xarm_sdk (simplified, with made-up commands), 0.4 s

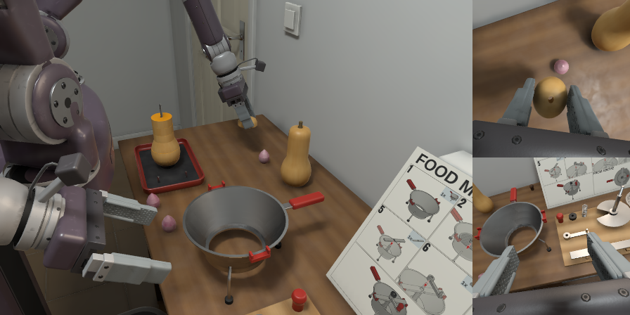R 168 -313 233, 84 -2 -55, -5 -100 -5, 94. L 536 173 127, 35 -19 -92, -50 -86 -1, 45. Base. Camera 138 -673 574, 33 78 -52, 92 -39 0
right.set_servo_cartesian([167.7, -313.4, 233.4, -175.2, -56.6, -7.1])
right.set_gripper_position(850)
left.set_servo_cartesian([535.6, 173.0, 127.2, -179.1, -23.5, -30.6])
left.set_gripper_position(410)
base.move(0.0, 0.0, 0.0)

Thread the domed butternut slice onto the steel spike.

right.set_servo_cartesian([167.1, -313.3, 233.5, -175.3, -56.7, -7.1])
left.set_servo_cartesian([452.2, 195.7, 179.6, -179.5, -22.6, -34.9])
left.set_gripper_position(401)
base.move(0.1, 0.0, 0.0)
